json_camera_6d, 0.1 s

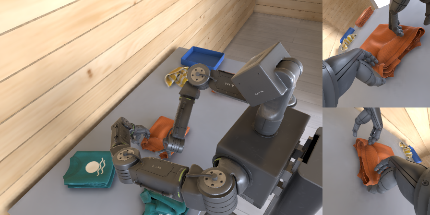R 31 216 1145, 5 73 68, -24 -66 72, 46, tips 13 10 105, 18 68 105, 3 69 105, -10 69 102, -23 70 92. L -94 171 1204, 6 73 68, -71 51 -49, 46, tips 13 -10 105, 18 -69 105, 3 -68 105, -10 -69 103, -23 -70 92. Base. Camera 981, -5 -73 -68
{"right": {"position": [0.031, 0.216, 1.145], "rotation": [-0.970, 0.200, -0.138, -0.237, -0.656, 0.717], "gripper": 0.046, "thumb": [0.013, 0.010, 0.105], "index": [0.018, 0.068, 0.105], "middle": [0.003, 0.069, 0.105], "ring": [-0.010, 0.069, 0.102], "little": [-0.023, 0.070, 0.092]}, "left": {"position": [-0.094, 0.171, 1.204], "rotation": [0.706, 0.456, -0.542, -0.706, 0.513, -0.488], "gripper": 0.046, "thumb": [0.013, -0.010, 0.105], "index": [0.018, -0.069, 0.105], "middle": [0.003, -0.068, 0.105], "ring": [-0.010, -0.069, 0.103], "little": [-0.023, -0.070, 0.092]}, "base": [0.000, 0.000, 0.000]}

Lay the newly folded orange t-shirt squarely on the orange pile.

{"right": {"position": [0.032, 0.228, 1.156], "rotation": [-0.968, 0.204, -0.144, -0.244, -0.654, 0.716], "gripper": 0.046, "thumb": [0.013, 0.010, 0.104], "index": [0.018, 0.068, 0.105], "middle": [0.003, 0.069, 0.105], "ring": [-0.010, 0.069, 0.102], "little": [-0.023, 0.070, 0.092]}, "left": {"position": [-0.093, 0.182, 1.216], "rotation": [0.701, 0.461, -0.544, -0.711, 0.509, -0.485], "gripper": 0.046, "thumb": [0.013, -0.010, 0.104], "index": [0.018, -0.069, 0.105], "middle": [0.003, -0.068, 0.105], "ring": [-0.010, -0.069, 0.103], "little": [-0.023, -0.070, 0.092]}, "base": [0.000, 0.000, 0.000]}
